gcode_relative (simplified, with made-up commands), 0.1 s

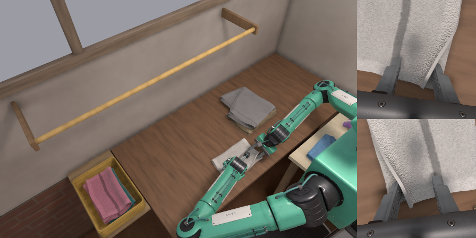R 443 -4 41, 30 25 -92, 95 1 31, 45. L 435 186 40, 30 -24 -92, -95 -3 -30, 44. Base. Camera 25 755 1258, 55 -35 -76, -58 -82 -4

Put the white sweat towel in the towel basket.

T1 G91 G1 X-3.0 Y-0.2 Z0.9 A-0.2 B0.6 C0.0 S46.6
T2 G91 G1 X-2.9 Y0.3 Z0.8 A0.1 B0.4 C0.0 S49.7
